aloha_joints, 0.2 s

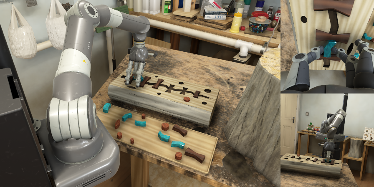R joints -67 60 -45 69 17 83 140, 549 458 139, -5 -4 -100, -79 -60 6, 20, tips 0 -22 176, 30 94 176, 0 21 178, -30 94 177. Torso joints 843. Base. Camera -34 -510 794, 43 70 -57, 85 -52 0
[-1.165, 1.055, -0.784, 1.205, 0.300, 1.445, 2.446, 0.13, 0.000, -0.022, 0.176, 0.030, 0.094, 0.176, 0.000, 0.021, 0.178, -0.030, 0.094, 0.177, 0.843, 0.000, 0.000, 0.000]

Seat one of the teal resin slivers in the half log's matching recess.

[-1.167, 1.045, -0.788, 1.207, 0.291, 1.455, 2.444, 0.04, 0.000, -0.014, 0.173, 0.030, 0.094, 0.176, 0.000, 0.008, 0.173, -0.030, 0.094, 0.177, 0.843, 0.000, 0.000, 0.000]
